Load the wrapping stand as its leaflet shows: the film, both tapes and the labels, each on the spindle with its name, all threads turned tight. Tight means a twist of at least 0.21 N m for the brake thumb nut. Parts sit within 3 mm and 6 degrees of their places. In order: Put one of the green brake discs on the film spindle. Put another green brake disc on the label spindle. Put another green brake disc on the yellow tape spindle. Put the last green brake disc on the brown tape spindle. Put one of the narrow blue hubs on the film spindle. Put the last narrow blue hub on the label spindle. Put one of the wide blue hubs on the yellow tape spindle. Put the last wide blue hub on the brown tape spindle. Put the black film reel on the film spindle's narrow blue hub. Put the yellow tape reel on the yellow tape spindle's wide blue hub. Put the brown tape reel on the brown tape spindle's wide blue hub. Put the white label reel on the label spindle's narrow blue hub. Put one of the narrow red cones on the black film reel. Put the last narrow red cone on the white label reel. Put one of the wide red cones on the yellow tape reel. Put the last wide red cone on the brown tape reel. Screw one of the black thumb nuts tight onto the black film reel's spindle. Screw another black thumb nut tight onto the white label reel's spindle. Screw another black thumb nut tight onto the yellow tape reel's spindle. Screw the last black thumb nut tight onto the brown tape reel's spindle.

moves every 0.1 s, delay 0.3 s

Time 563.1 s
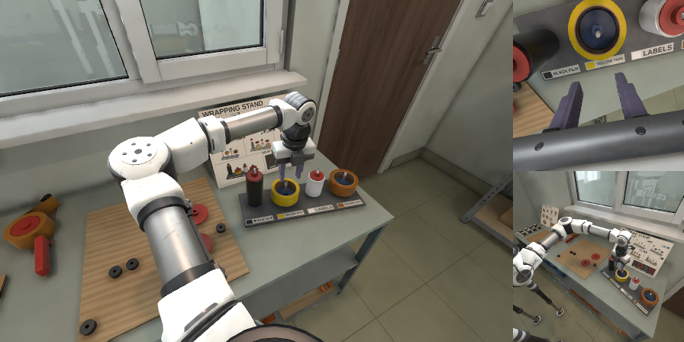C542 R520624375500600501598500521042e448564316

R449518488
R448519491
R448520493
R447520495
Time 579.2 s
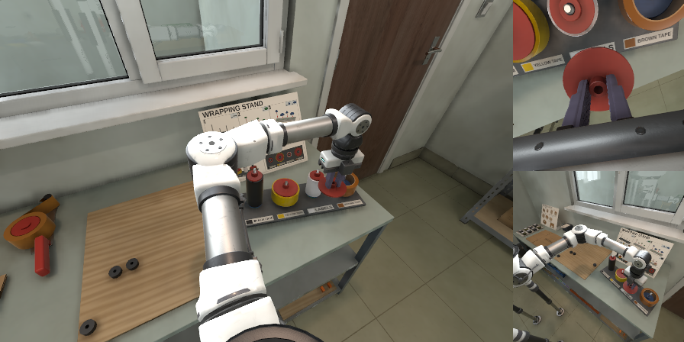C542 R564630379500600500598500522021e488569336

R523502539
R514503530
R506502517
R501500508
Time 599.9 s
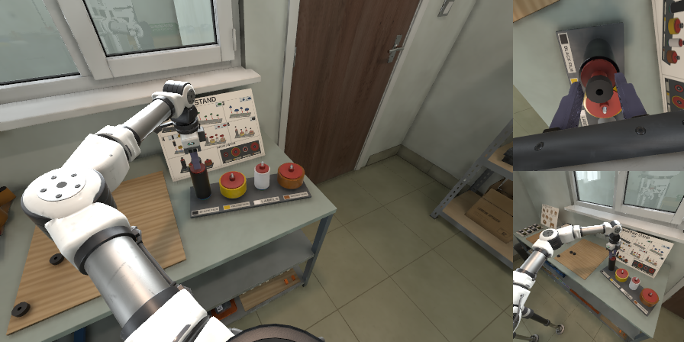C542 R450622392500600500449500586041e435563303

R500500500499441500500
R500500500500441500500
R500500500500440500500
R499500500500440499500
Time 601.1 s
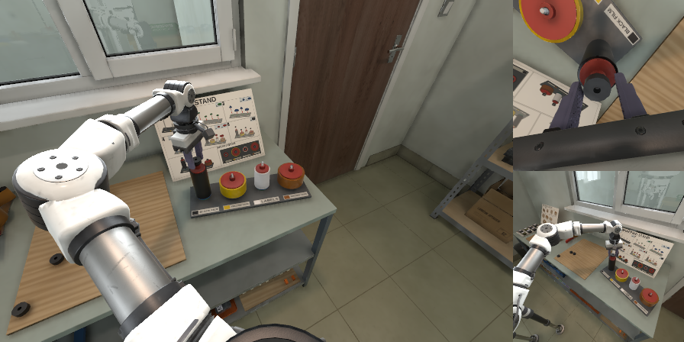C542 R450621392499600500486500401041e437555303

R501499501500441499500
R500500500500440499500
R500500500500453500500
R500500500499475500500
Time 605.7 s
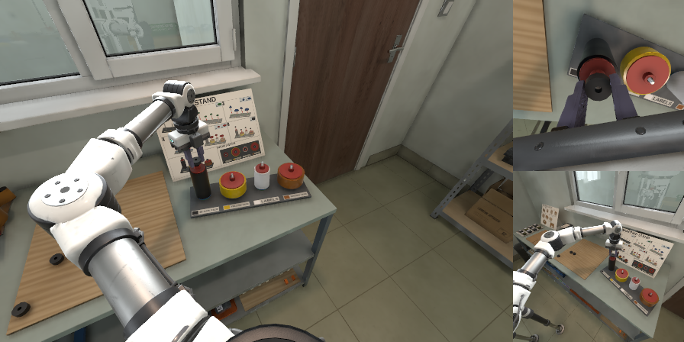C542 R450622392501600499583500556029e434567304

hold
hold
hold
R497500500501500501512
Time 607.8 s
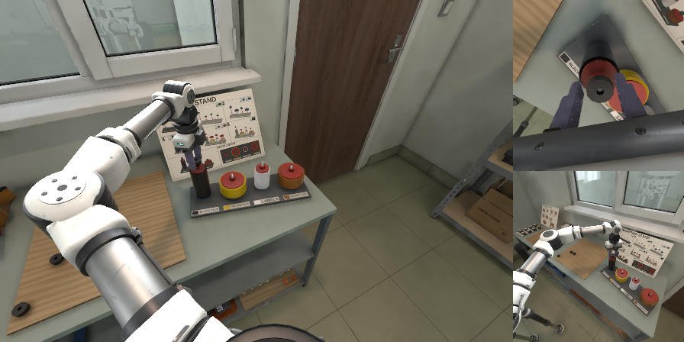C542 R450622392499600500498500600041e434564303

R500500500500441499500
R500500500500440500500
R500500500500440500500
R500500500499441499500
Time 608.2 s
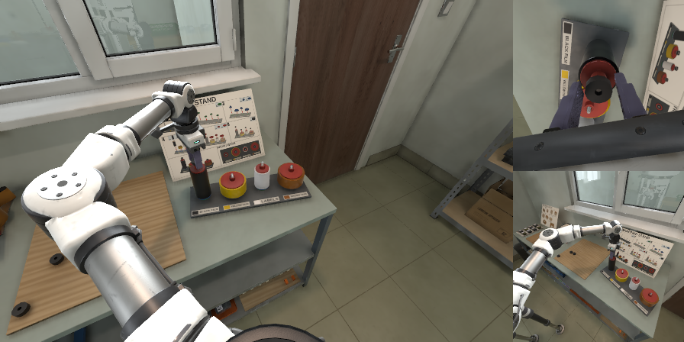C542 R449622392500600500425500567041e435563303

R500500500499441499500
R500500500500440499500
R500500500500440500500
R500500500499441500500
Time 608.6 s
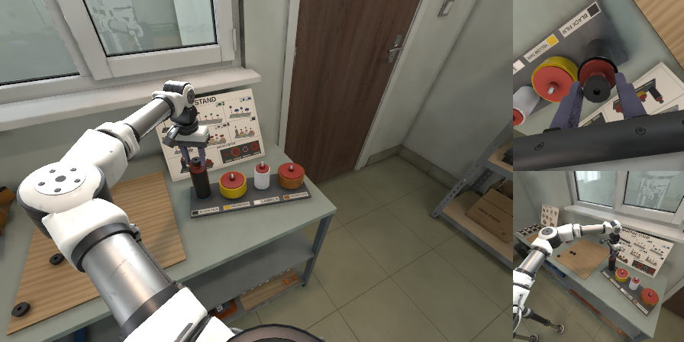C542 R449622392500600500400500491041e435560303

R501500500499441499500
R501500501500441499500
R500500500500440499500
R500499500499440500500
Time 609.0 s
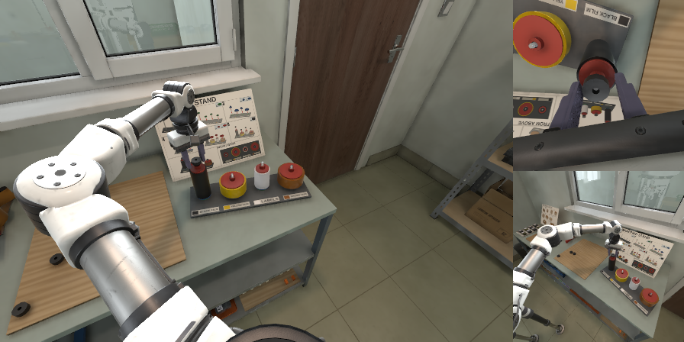C542 R449622392500600500439499421041e436557303

R500500500499440499500e502496501
R501500500499441499500
R500500500500441499500
R500499500499441500500
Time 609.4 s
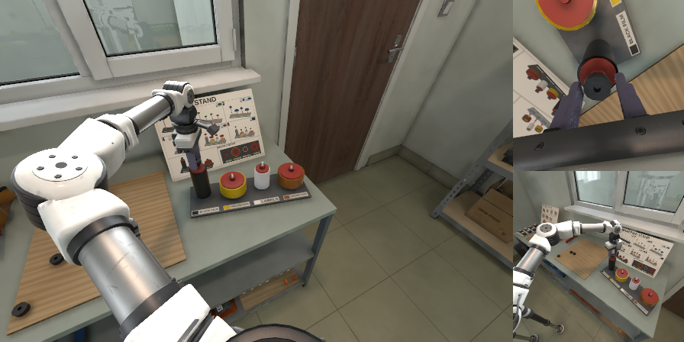C542 R450622392500600500517500401041e437554303

R500500500499453500500
R500500500500474500500
R500500500
hold
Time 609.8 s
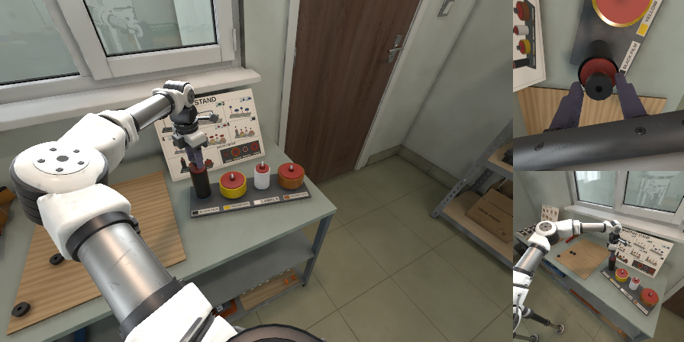C542 R450622392500600500583500445041e439551303

R500501500500501500494
hold
hold
hold
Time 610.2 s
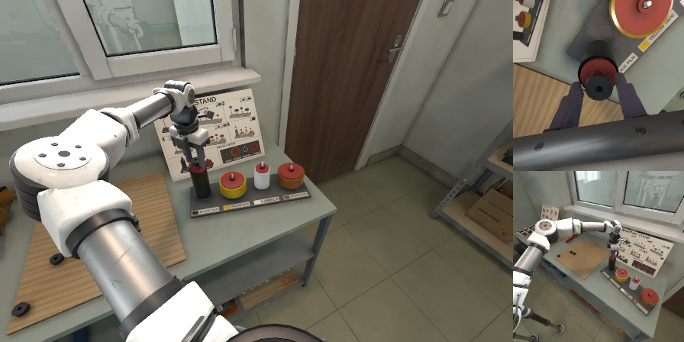C542 R450622392500600500590500456041e439551303

hold
hold
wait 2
R500500500500500500494
hold
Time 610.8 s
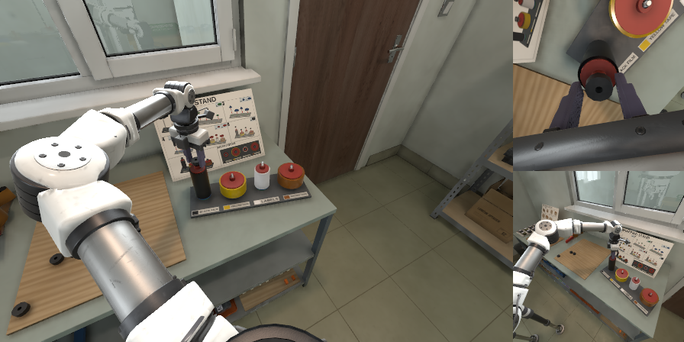C542 R450622392500600500590500456040e439551303

R499500500500500500494
hold
R499500500500512500494
R499500500500534500500
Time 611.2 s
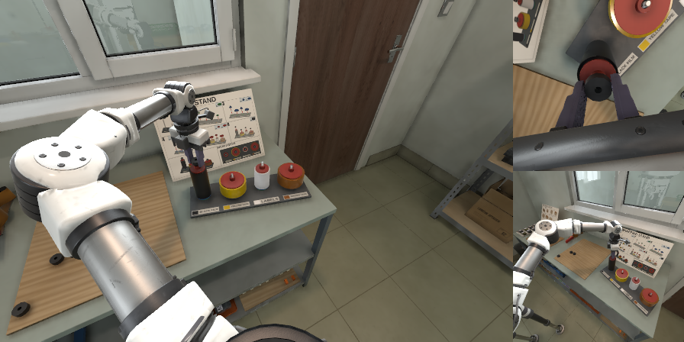C542 R450622392500600500590500456031e439551303

R499500500500551501500
R499500500500558501500
R499500500501559501500
R499500500501560501500
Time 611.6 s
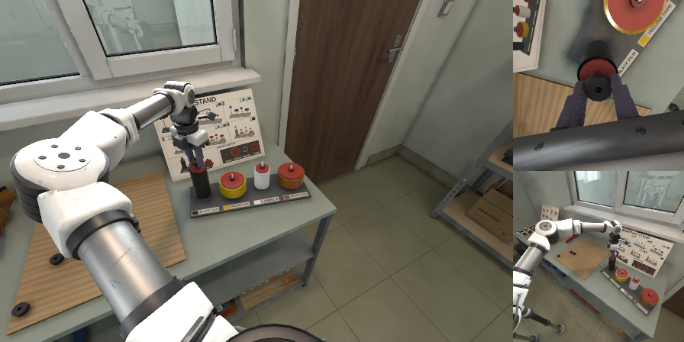C542 R450622392500600500573500432031e438553303

R499500500501560501500
R499500499501560501500
R499500499501559501500
R499500499501559501500
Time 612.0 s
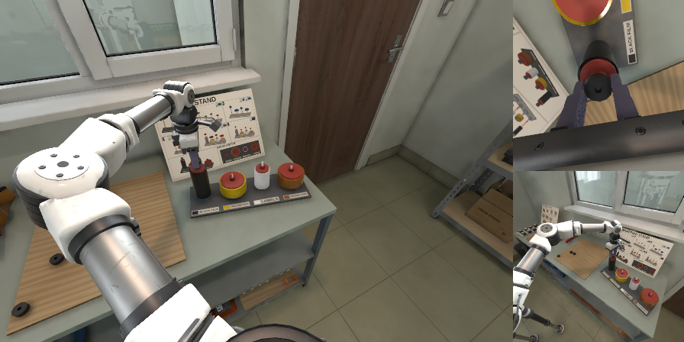C542 R450622392500600499500499400031e437556303

R499500499501560501500
R499500499501560500500
R499500498501560500500
R498500498501559500500
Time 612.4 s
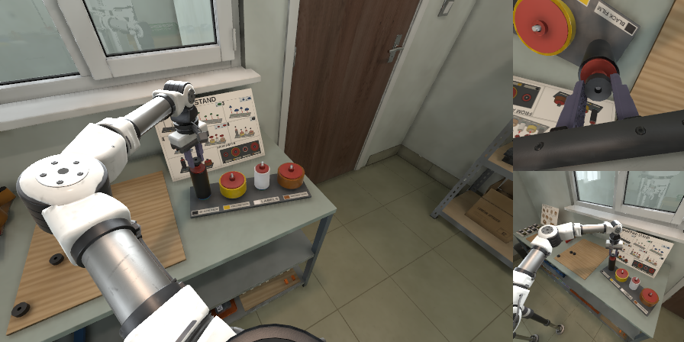C542 R450622392500600500427500431031e436559303

R498500498501560501500
R498500498500560501500
R498500498500559501500
R497500498500559501500
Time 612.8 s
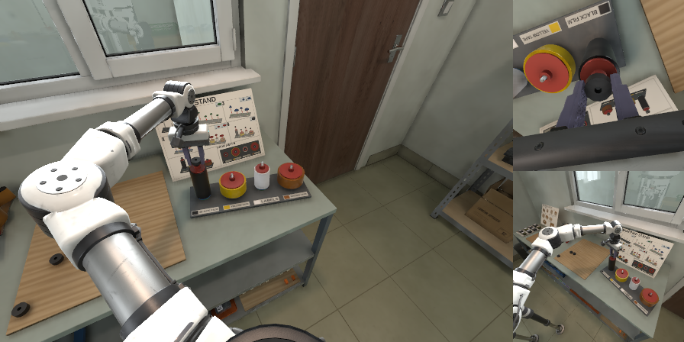C542 R450622393500600500400500507030e435562303

R497500498500559502500
R497500498501560502500
R497500499501560502500
R497499499500559501500
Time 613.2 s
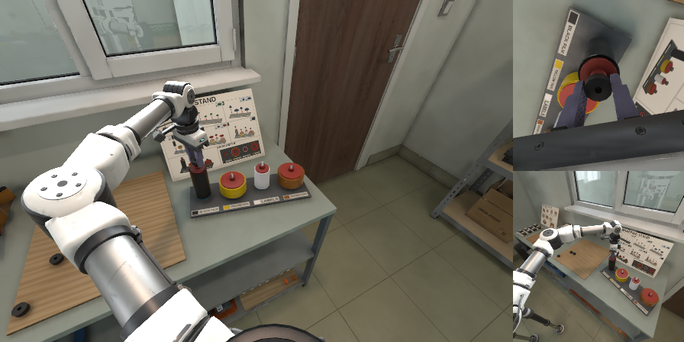C542 R450622393501600500438500578030e435564303

R498499499500559501500
R499499499501560501500
R499500498501560501500
R499499498501560501494
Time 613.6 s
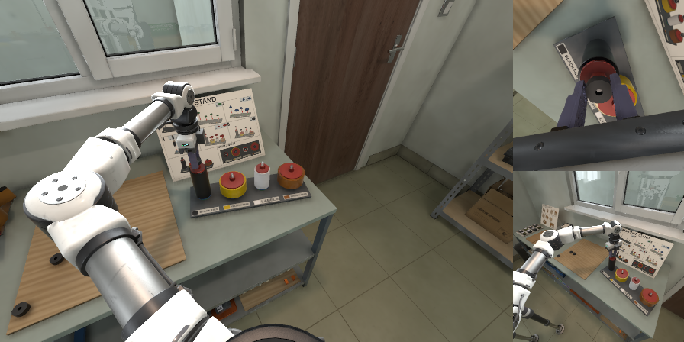C542 R450622392501600500514500599029e434566303

R499499498501559501500
R499500497501559501500
R498500497500547501500
R498500497500526501500
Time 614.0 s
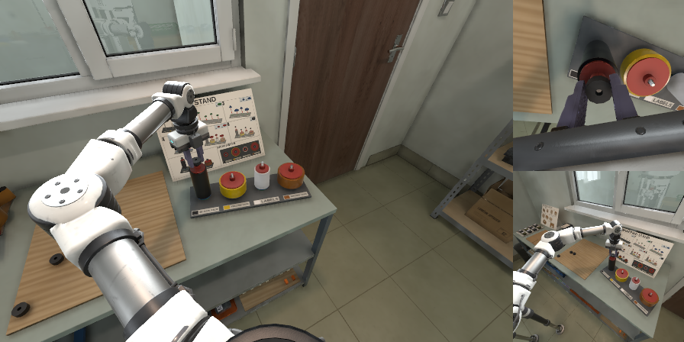C542 R450622393500600500583500556029e434567303

hold
hold
hold
hold
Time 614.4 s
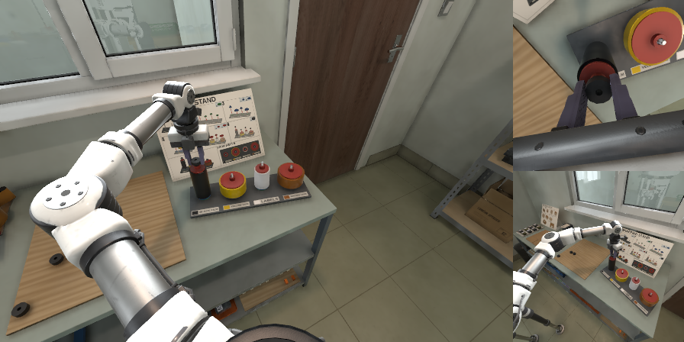C542 R450622393500600501600500506029e434568303

hold
R498499497499499500512
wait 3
R499499498500500500500
hold
R500501500500488500500
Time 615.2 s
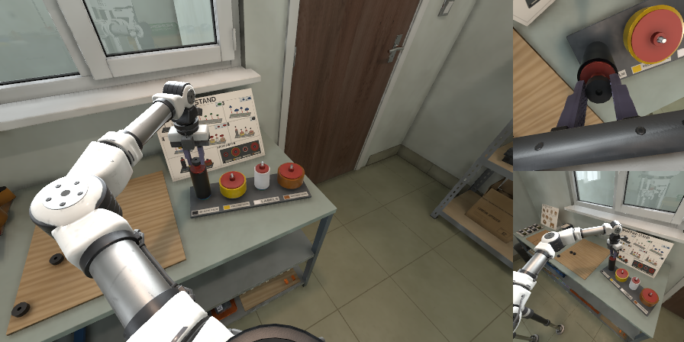C542 R449622392500600500600500507041e434568303

R500500500499466500500
R501500500499448500500
R501500501499441500500
R500500501500440499500
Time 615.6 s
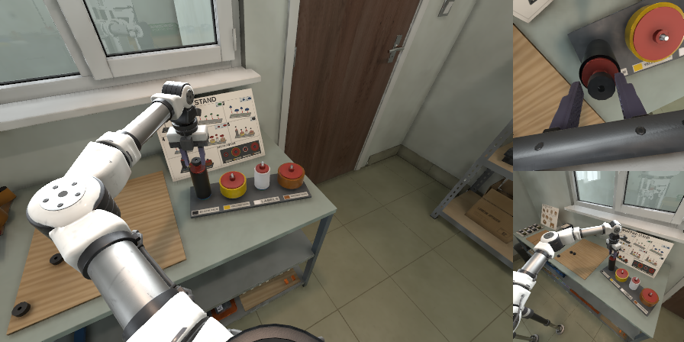C542 R449622392500600500599500517041e434568303

R500500500500440499500
R500500499500441499500
R500500500499441499500
R500500500499441499500
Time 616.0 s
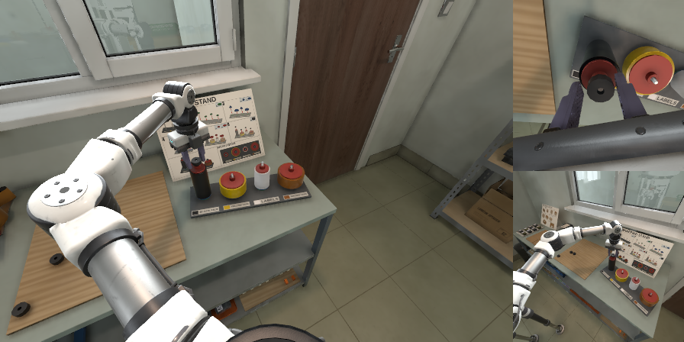C542 R449622392500600500556500583041e434566303

R500500500500440500500
R500500500500440500500
R500500500500440499500
R500500501499441499500
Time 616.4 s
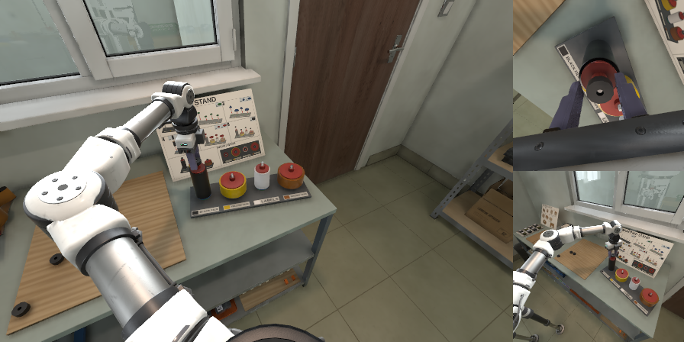C542 R450622392500600500478500598041e434564303

R500500500499441499500
R501500500499441499500
R500500500500440500500
R500499500500440500500
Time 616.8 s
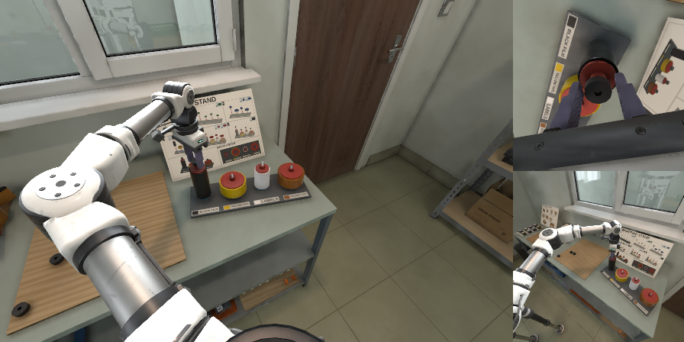C542 R449622392500600500413500550041e435562303

R500500500500440500500
R500500500500441499500
R500500500499441499500
R500500500499441499500e501497499
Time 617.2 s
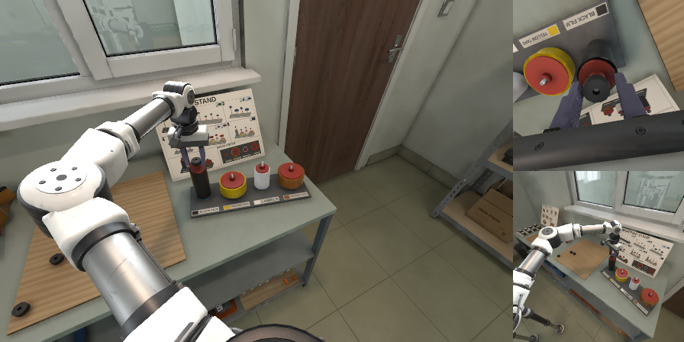C542 R450622392500600500405500470041e435559303

R501500500500440499500
R501500500500440499500
R500500500499441500500
R500500500499441500500
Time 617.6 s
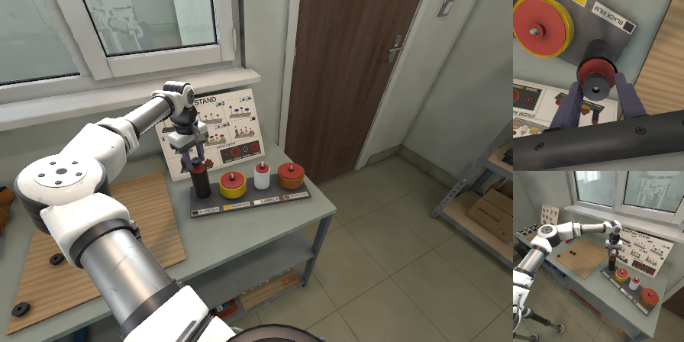C542 R449622392500600500457500410041e436558303

R500500500499441499500
R500500500500440499500
R500500500500440499500
R501500501500453500500
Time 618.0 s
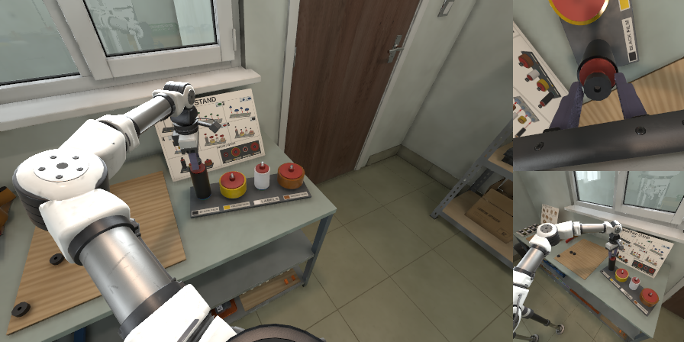C542 R450622392500600500537500407041e437554303

R500500500499475500500
hold
hold
R500500500500500500494
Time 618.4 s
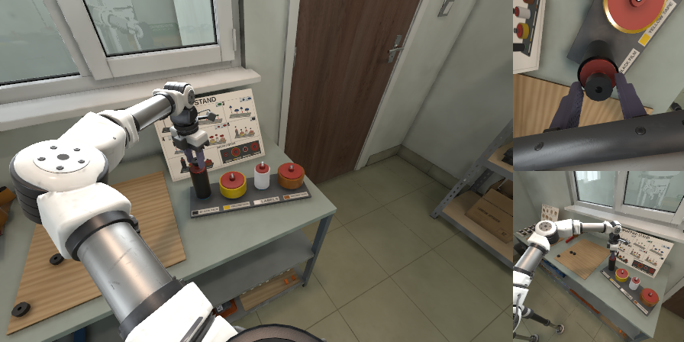C542 R450622392500600500589501454041e439551303

hold
hold
hold
R500500500500500500494
hold
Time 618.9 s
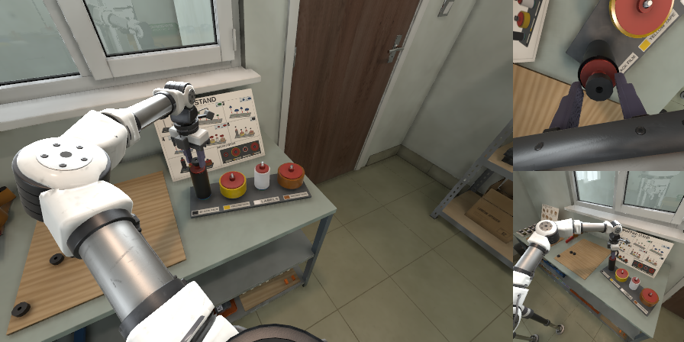C542 R450622392500600500590500456041e439551303

R499500500500500500494
hold
R499500500500500500494
hold
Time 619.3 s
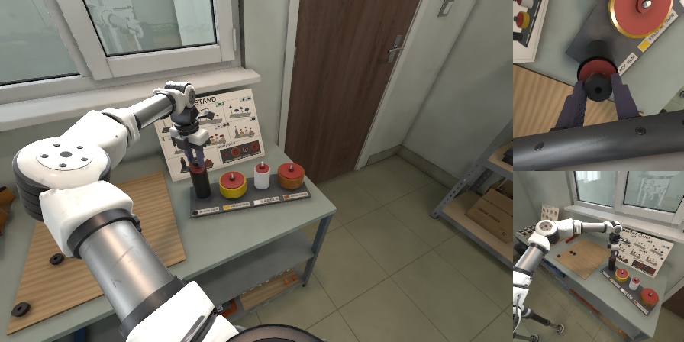C542 R450622392500600500590500456031e439551303

R499500500500512500500
R499500500501534500500
R499500500501552500500
R499500500501559501500
R499500500501559501500
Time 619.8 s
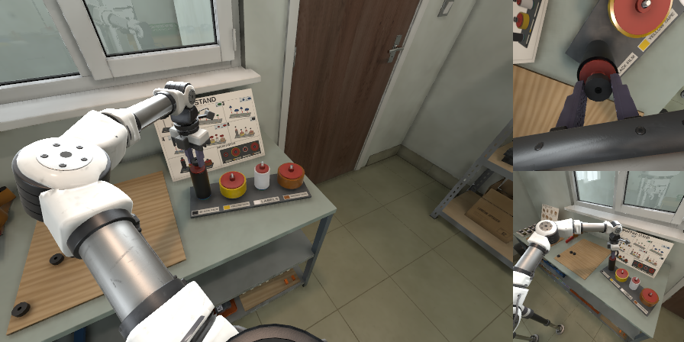C542 R450622392500600500585500447031e438552303

R499500500501559501500
R499500500501560501500
R499500499501560501500
R499500499501560501500
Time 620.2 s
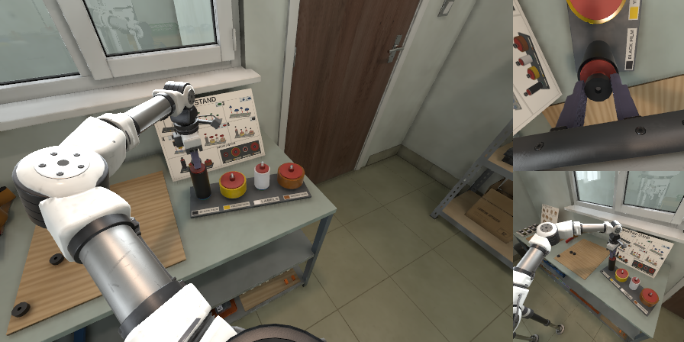C542 R450622392500600500521500402031e437556303

R499500499501559501500
R499500499501559501500
R499500499501560500500
R498500499501560500500
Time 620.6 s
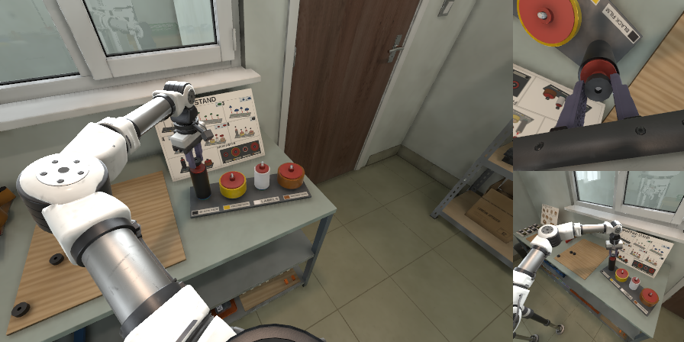C542 R450622392500600499442499418031e436559303

R498500498501560500500
R498500498501559500500
R498500498501559501500
R498500498500559501500
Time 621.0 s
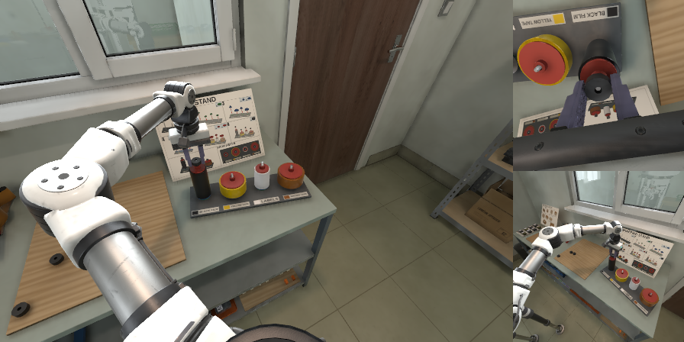C542 R450622393500600500401500487031e435561303

R497500498500560501500
R497500498500560501500
R497500498501559502500
R497500499501559502500
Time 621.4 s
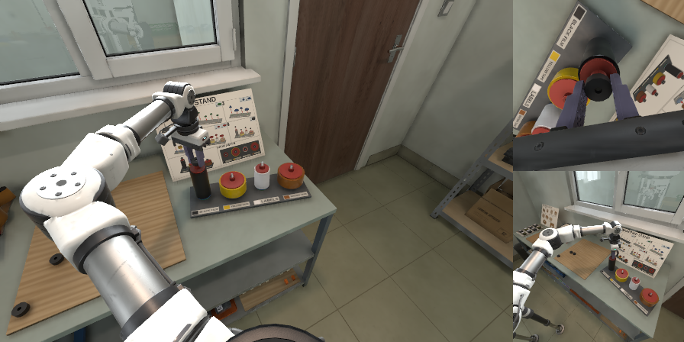C542 R450622393501600500423500563031e435564303

R497500499501559502500
R497500499500560502500
R497500499501560501500
R497500499501559501500
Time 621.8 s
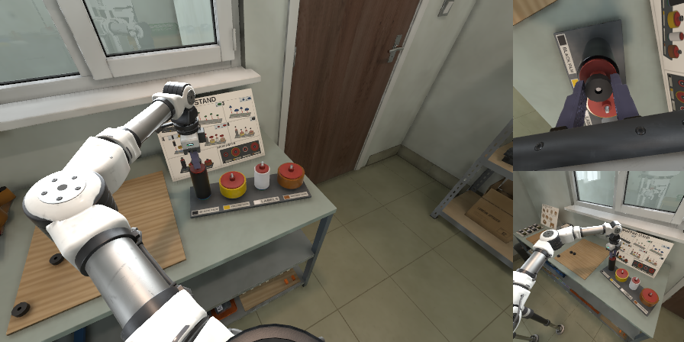C542 R450622392501600500494500600031e434566303

R497500499501559501500
R497500499501559502500
R497500499501560501500
R497500499501547501500
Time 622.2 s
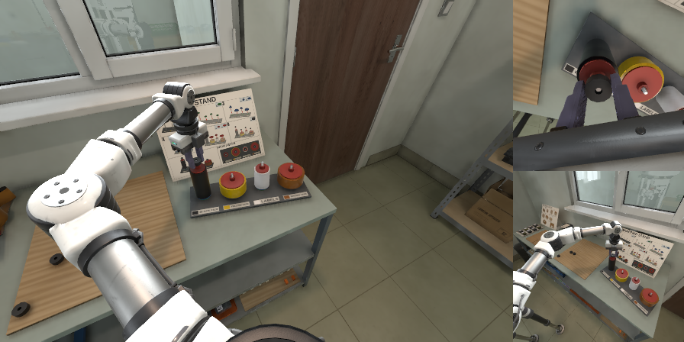C542 R450622392501600500569500572030e434567303

R497500499500525501500
hold
hold
hold
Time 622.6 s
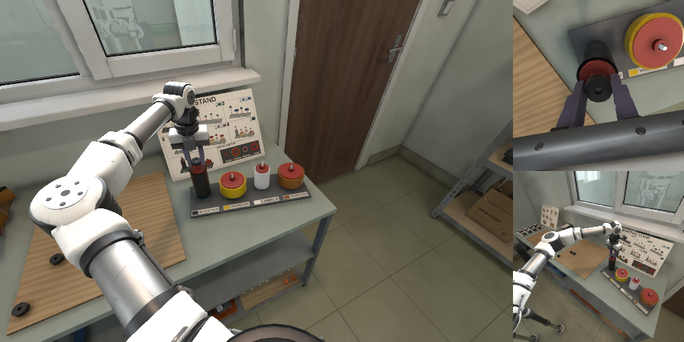C542 R450622392500600500600500509030e434568303

R497500499500500501511
hold
hold
hold
R499499499500499500500
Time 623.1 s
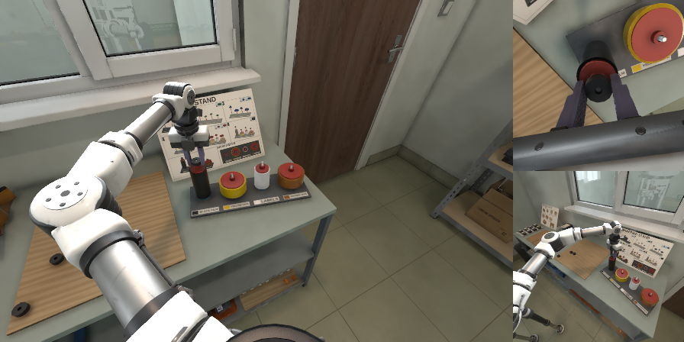C542 R450622392500600500600500506030e434568303

hold
R501500500500487500500
R500500500500466500500
R500500500499448499500
